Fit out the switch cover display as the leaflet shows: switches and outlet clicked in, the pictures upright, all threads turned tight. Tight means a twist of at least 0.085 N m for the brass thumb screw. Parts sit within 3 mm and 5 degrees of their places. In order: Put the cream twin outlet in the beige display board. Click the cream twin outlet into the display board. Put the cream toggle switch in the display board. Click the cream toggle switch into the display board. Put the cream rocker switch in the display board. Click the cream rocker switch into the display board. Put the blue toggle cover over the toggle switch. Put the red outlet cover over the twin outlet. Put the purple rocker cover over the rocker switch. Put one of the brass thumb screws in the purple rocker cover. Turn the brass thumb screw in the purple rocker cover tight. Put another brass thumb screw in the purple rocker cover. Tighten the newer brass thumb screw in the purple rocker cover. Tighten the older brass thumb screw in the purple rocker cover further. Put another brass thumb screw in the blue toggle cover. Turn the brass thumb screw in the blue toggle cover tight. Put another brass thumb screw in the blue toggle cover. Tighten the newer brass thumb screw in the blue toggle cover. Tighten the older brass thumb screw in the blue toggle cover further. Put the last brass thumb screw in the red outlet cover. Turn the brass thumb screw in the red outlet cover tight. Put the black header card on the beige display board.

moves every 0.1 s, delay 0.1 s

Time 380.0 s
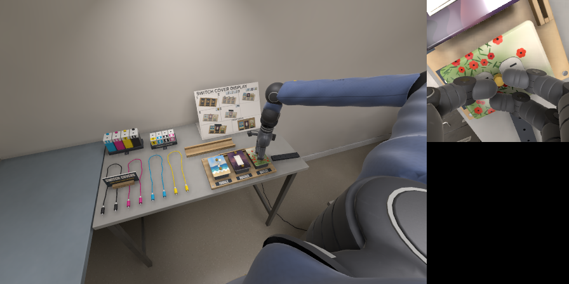C544 R560681411500600500523500597000t500487659i515514661m485501656e646558357 E468543

Rt500494499i500507499m500512502
Rt500493500i500505500m500513503
Rt500496500i500501500m500511503
Rt500499500i500498500m500506502
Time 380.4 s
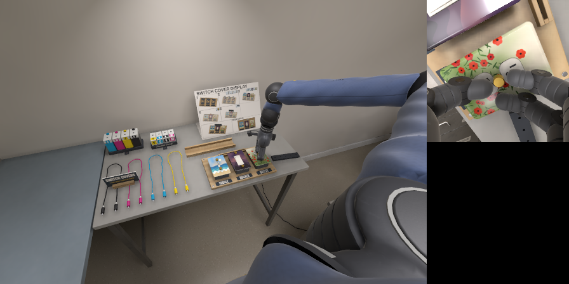C544 R560681411500600500523500597011t500481658i515520660m485511658e646558357 E468543

Rt500501500i500497500
R499490498m500502501
R499480498t500499500i500501500m500503501
R494476497501497500500t500498500i500502500m500504501
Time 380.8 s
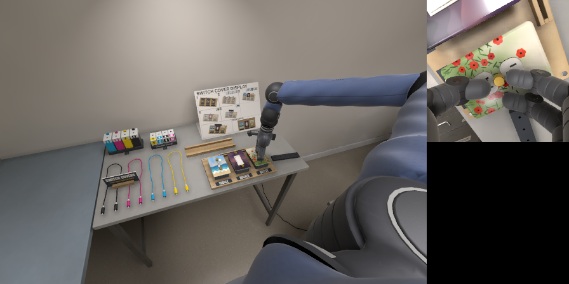C544 R560680411500600500523500597014t500480658i515518660m485516659e646558357 E468543

R486477496503492500500
R476484494504485500500
R467491491506480500500t500499500i500501500m500501500
R460494490507476500500
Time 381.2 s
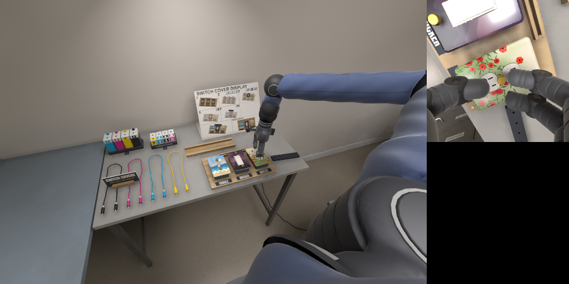C544 R555671410499600504511497599019t500479659i515520660m485520660e646557357 E468543

R457494489508473499500
R455494488509472499500
R455495488509472498500e479497520
R455495488508472497500e474496521
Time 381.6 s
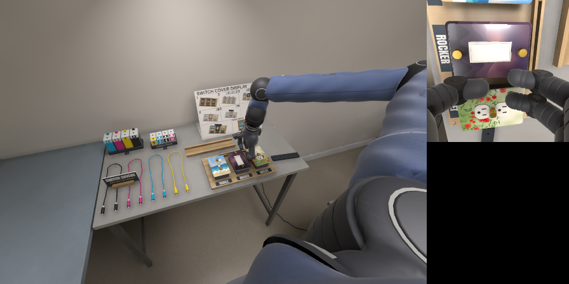C544 R537669406497599515472485595020t500478658i515520660m485520660e638557364 E468543

R453495489508472497500e473498524
R454496488507472496500e470500524
R454496488506472496500e468499524
R453496488506472496500e466498523
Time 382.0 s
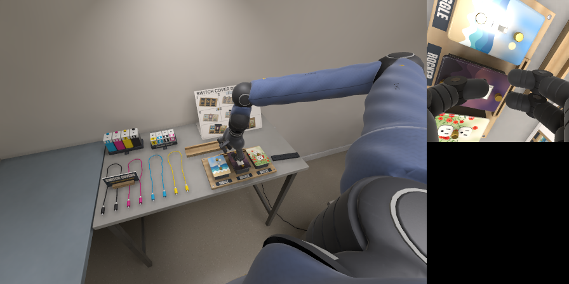C544 R517668402494597524435478572020t500478658i515520660m485520660e625555375 E468543

R453496489505472495500
R453496489505472495500
R453498489504472495500
R454498489504472495500e461497518
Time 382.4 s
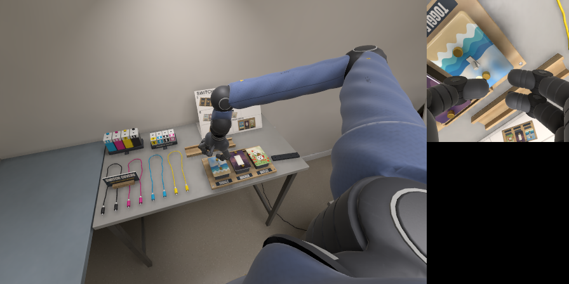C544 R497667398490595528409480537020t500478658i515520660m485520660e607554386 E468543

R454498489504472494500
R453498489504471494500
R453498489503471495500
R453498489503472495500
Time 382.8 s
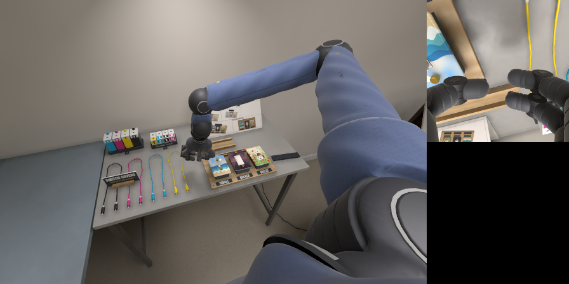C544 R477667394487595528401488494020t500478658i515520660m485520660e587552394 E468543

R454499489503472494500e458498510
R453499489503472494500e456496509
R453498489502472494500e454496508
R453498489502472493500e453497506
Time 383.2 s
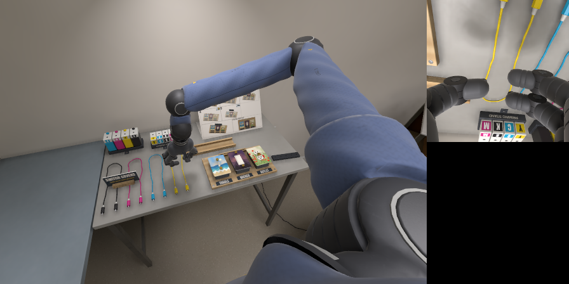C544 R456667390484595525412498453020t500478658i515520660m485520660e567551398 E468543

R453499489501472493500e451498504
R453499489500472493500e451497502
R454498490500471492500e451495499
R454497490499471492500e448493497
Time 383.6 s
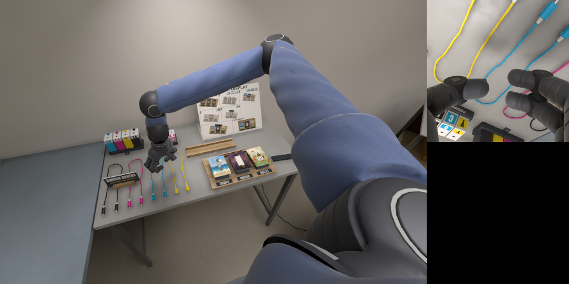C544 R436668386485597520439507421020t500478658i515520660m485520660e545550400 E468543

R454498490498472492500
R453496491497472492500
R455499490496472492500
R457498490496474493500
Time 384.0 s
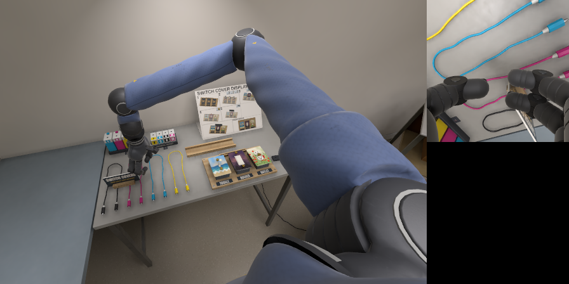C544 R419667383490599512474509404020t500478658i515520660m485520660e522546398 E468543

R460498491496476495500
R468499493497480496500
R477500495498485497500e470497490
R484505496498490498500
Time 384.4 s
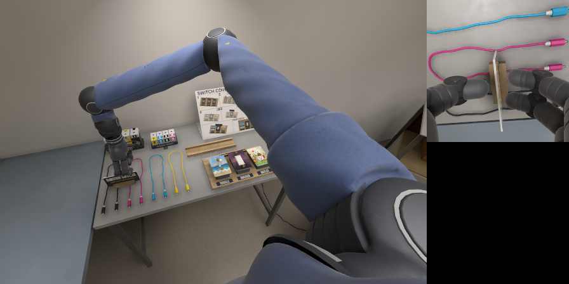C544 R400667379498600502516503401020t500478658i515520660m485520660e502545393 E468543

R489509497499493499500
R494508497
R497503498500499500500
hold
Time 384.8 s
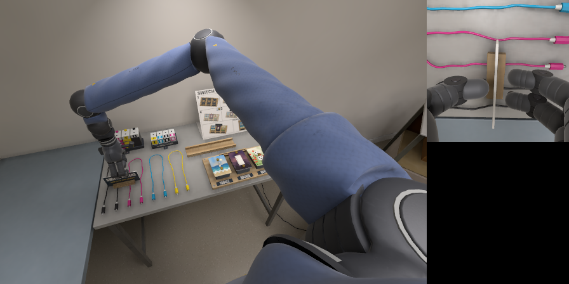C544 R395670378500600500527500404020t500478658i515520660m485520660e495545391 E468543

hold
R501508499
R502517500500500501500
R501520500
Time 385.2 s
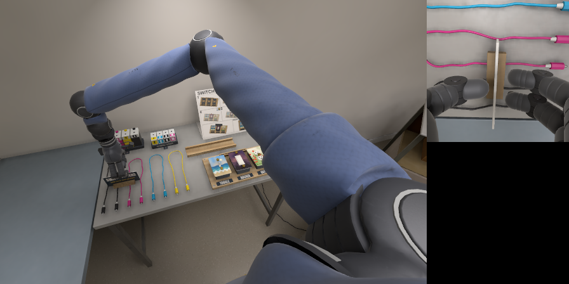C544 R395670378500600500527500404020t500478658i515520660m485520660e495546391 E468543

R501517500
R500515499501499500500
R500512498
R500506498
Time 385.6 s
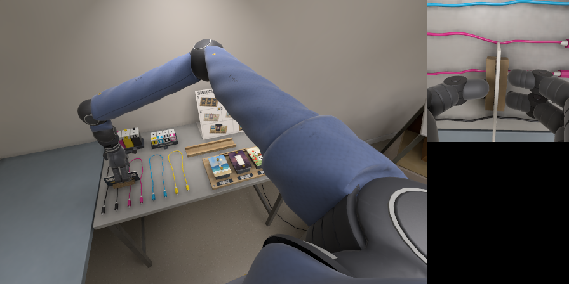C544 R396680378500600500527500404020t500478658i515520660m485520660e495552391 E468543

hold
R500499499
hold
Rt500505500i500495500m500496500
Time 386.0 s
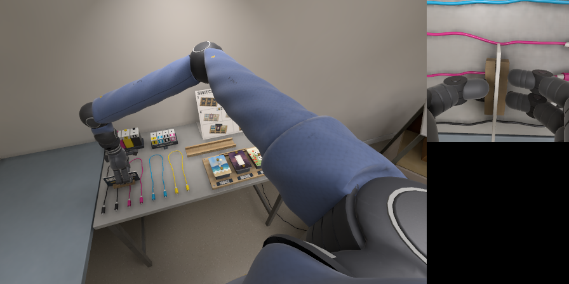C544 R396682378500600500528500404020t500478658i515520660m485520660e495553391 E468543

Rm500495500
Rt500505500i500494500m500495500
Rt500504500i500494500m500495500
Ri500494500m500495500
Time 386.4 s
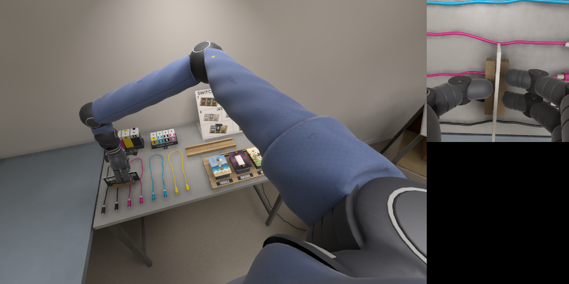C544 R396682378500600500528500404010t500483658i515515660m485516660e495553391 E468543

Rt500503500i500494500m500495500
Rt500503500i500494500m500495500
Rt500504500m500495500
Rt500500499i500499499m500499499
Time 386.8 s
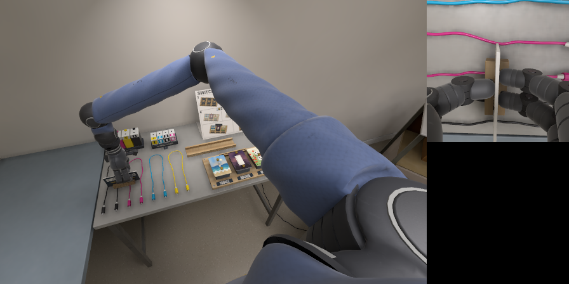C544 R396682378500600500528500404001t500486659i515509661m485510661e495553391 E468543

Rt500502498i500498498m500499498
Rt500502497i500498497
Rt500504498i500496498m500497499
Rm500497499
Ri500497499
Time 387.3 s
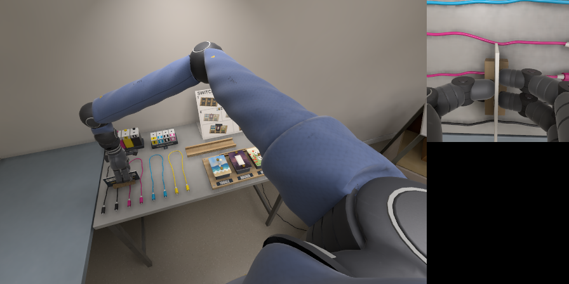C544 R396682378500600500528500404001t500486658i515509660m485510660e495553391 E468543

hold
R500498499
R500493499
R500487498
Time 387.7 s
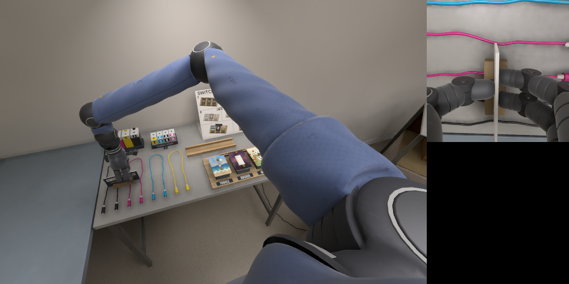C544 R396682378500600500528500404000t500486658i515508660m485510660e495553391 E468543

R502478499
R506474500501500501500e510483503
R515478503503500502500
R526486507505500504500
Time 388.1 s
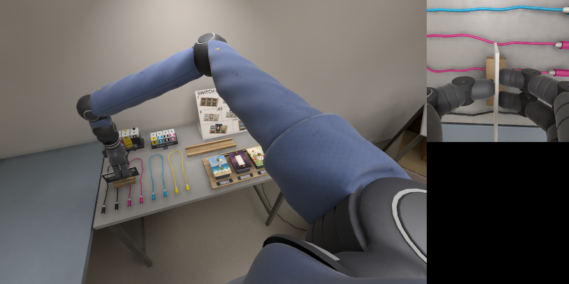C544 R398673379498600502528502404000t500486658i515508660m485510660e497548392 E468543

R539492511506500506500
R549493514508500507500
R555492516509500507500e565493512
R556492517509500506500e568492509
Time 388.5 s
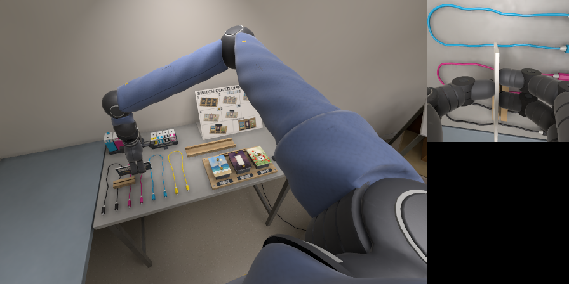C544 R415670385489599512527515405000t500486658i515508660m485510660e518544397 E468543

R557493517508500505500e569498506
R558495517507500504500e567499502
R559496518506500502500
R559497519504500500500
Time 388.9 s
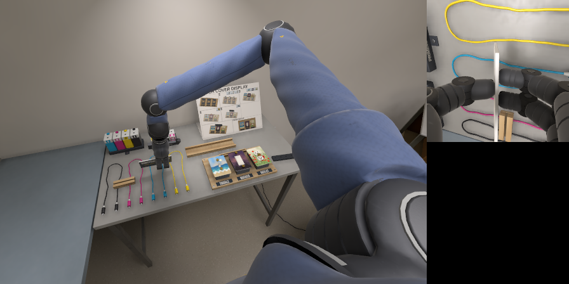C544 R440667393482595524526528407000t500486658i515508660m485510660e546541400 E468543

R560498519503500498500e562502493
R560498519503501498500e559501490
R559498519502501497500e560500487
R559499519500500496500e557502485
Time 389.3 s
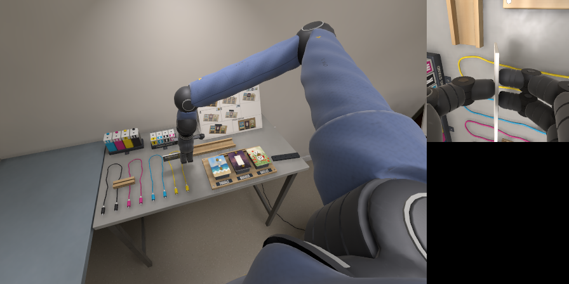C544 R466667402483594528526532409000t500486658i515508660m485510660e573541397 E468543

R559499520498500496500e557503482
R559499520497500496500e555504480
R559500520495500495500e549504480
R558499520494500495500e544505480
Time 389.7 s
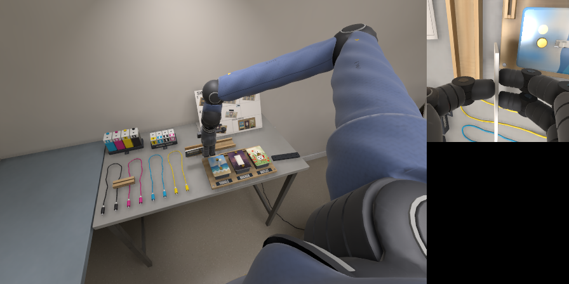C544 R492667411488596525528527408000t500486658i515508660m485510660e598542389 E468543

R555499520491500496500e540503480
R554500520489500496500e531504483
R551500519489500495500e523503487
R546500517489500496500e515502491
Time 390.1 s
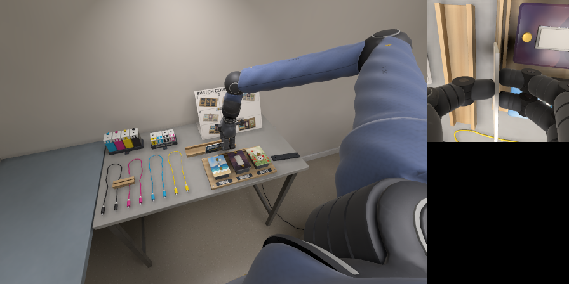C544 R516668420494599510529512405000t500486658i515508660m485510660e615543381 E468543

R536500513491500497500
R526501508494500497500
R517507505496500497500
R511511503497500498500
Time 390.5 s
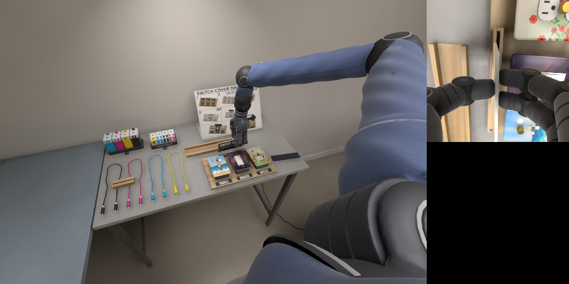C544 R530669425497600499529500404000t500486658i515508660m485510660e621544377 E468543

R506507501
hold
hold
hold
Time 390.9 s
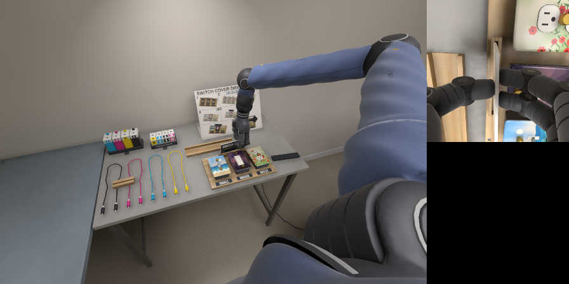C544 R533673425499600496530497405000t500486658i515508660m485510660e620545377 E468543

hold
hold
R499503498501502500500
R499506498501503501500
R500507498501503501500
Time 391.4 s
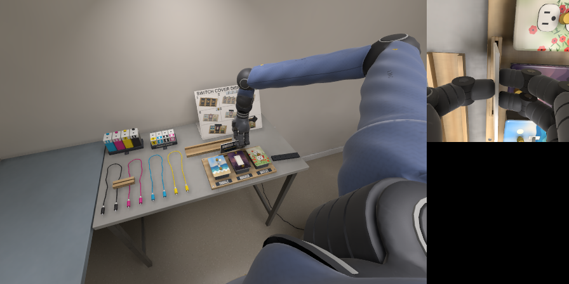C544 R533673425499600497528497404000t500486658i515508660m485510660e620545378 E468543

R500506498
R500506498
R499505498
hold
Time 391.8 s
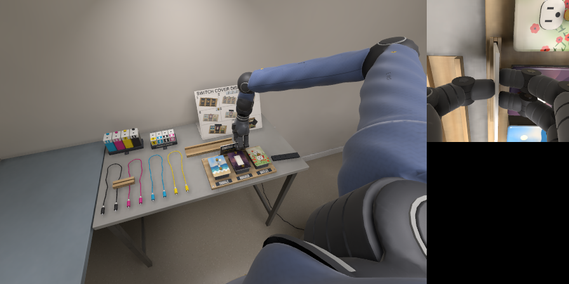C544 R533676425498600497526498403000t500486658i515508660m485510660e620547378 E468543

hold
hold
hold
R500502500
R499505501
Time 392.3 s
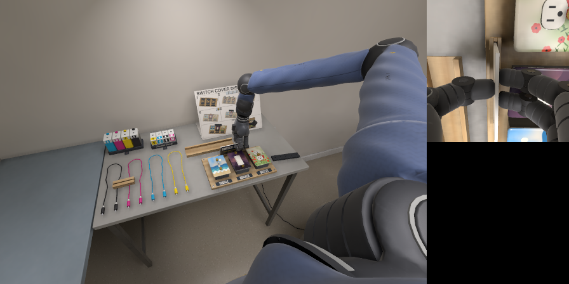C544 R533678425498600497526498403000t500486658i515508660m485510660e620548378 E468543

R499505501
R499503501
R499501500
hold
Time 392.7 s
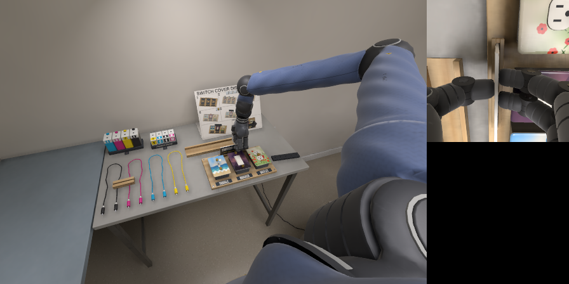C544 R533680426498600497526498403000t500487658i515508660m485510660e619548378 E468543

hold
Rt500502500i500498500
Rt500501500i500499500
hold
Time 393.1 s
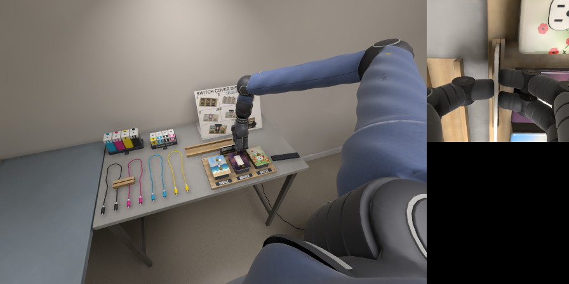C544 R533680427498600497526498403000t500486658i515508660m485510660e619548379 E468543

Rm500498499
hold
Rt500501500i500499500
Rm500499500
hold
Rt500501500
Ri500499500
Rt500499500i500501500m500501500
Rt500498500i500502500m500502500
Rt500496500i500504500m500504500
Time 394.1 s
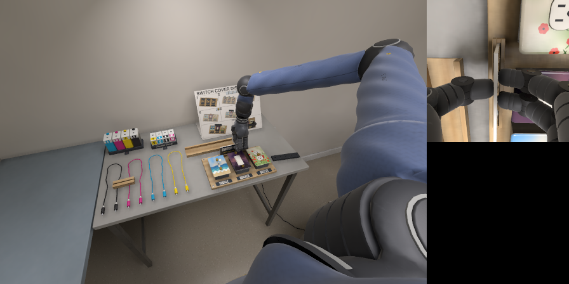C544 R533681426498600497526498403002t500485659i515509660m485510660e619548379 E468543

Rt500495500i500505500m500505500
Ri500508500m500506500
R500498498t500499500i500506500
hold
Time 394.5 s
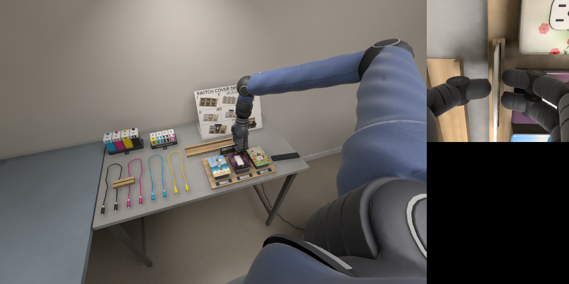C544 R533681426498600497526498403013t500480659i515515660m485516660e619549379 E468543

hold
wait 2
R500491499e499494500
R500483499e501492499
R499479498
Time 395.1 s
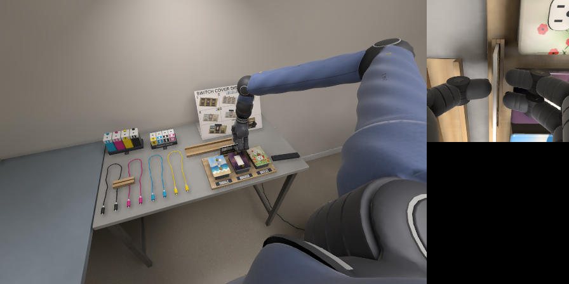C544 R533680426498600497526498403014t500481659i515518660m485517660e619547378 E468543

R500479498
R500473498
R499466496t500496500i500503500m500504501
R500464488503500500500t500488501i500512499m500512500
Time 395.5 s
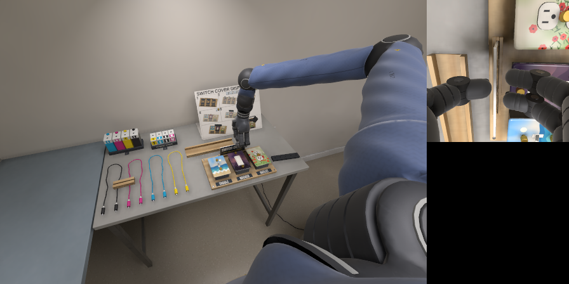C544 R533671426498600498526498403014t500481659i515518660m485517660e622545377 E468543

R502467479507500500500t500482503i500520505m500520505
R502471470510500500500t500481511i500525518m500525518
R502476464512500499500t500476517i500522516m500522516
R502478460513500499500t500471514i500523510m500523510e524501480
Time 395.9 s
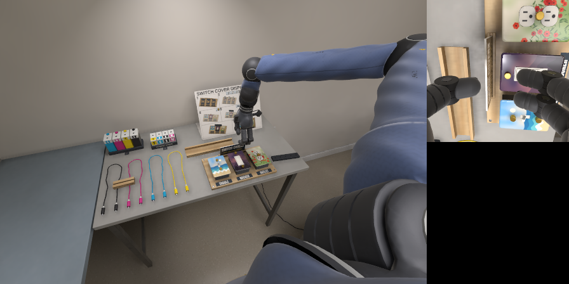C544 R534657419497600507526508404048t500465663i515536667m485536667e631544370 E468543

R502478459513501500500t500476507i500521503m500521503
R502480464511501500500
R502485472509500500500
R500492485t500498499
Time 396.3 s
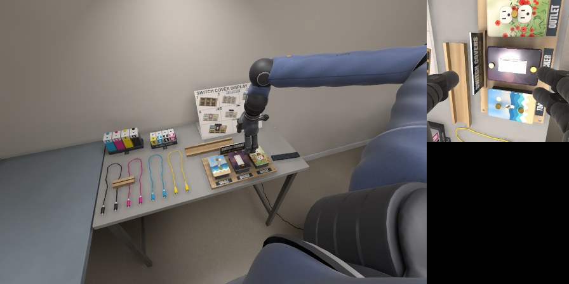C544 R535648405497597525525525406100t500437677i515560678m485560678e640544362 E468543

hold
Rt500499500
hold
hold
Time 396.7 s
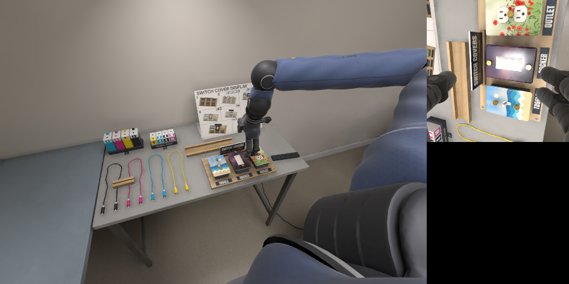C544 R535645400497595530525530408109t500434676i515565678m485565678e641544362 E468543

hold
R500498497
R500498497
hold
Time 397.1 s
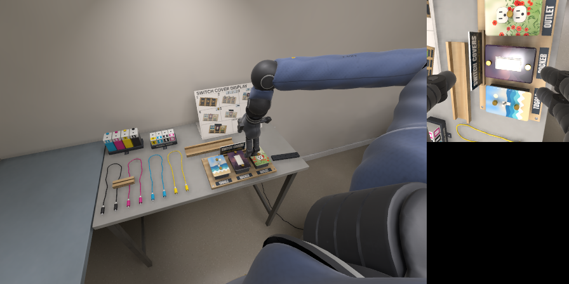C544 R535645400497595530525530408109t500433676i515565678m485565678e641544361 E468543

hold
hold
hold
hold
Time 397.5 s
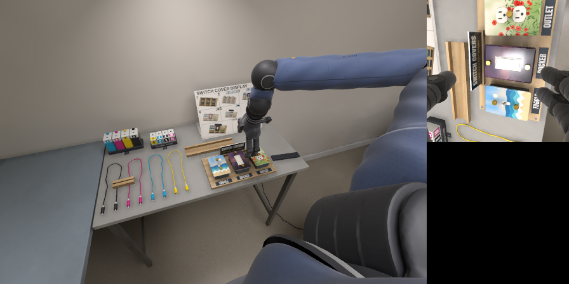C544 R535645400497595530525530408109t500433676i515565678m485565678e641544361 E468543

hold
hold
hold
hold
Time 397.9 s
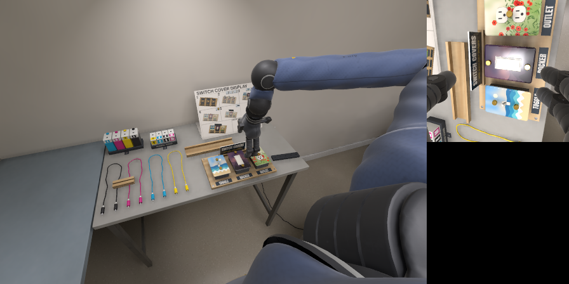C544 R535645400497595530525530408109t500433676i515565678m485565678e641544361 E468543

done
